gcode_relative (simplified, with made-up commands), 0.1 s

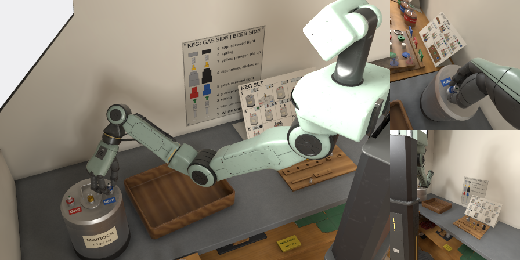R 667 264 1032, 0 0 -100, -10 99 0, 18, tips 20 37 149, 31 74 150, 8 73 150, -14 52 67. Base. Camera -234 819 2115, 51 -58 -64, -76 -64 -3

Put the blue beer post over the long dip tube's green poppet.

G91 G1 X-0.1 Y0.6 Z-1.4 A0.0 B0.0 C0.0 S2.2
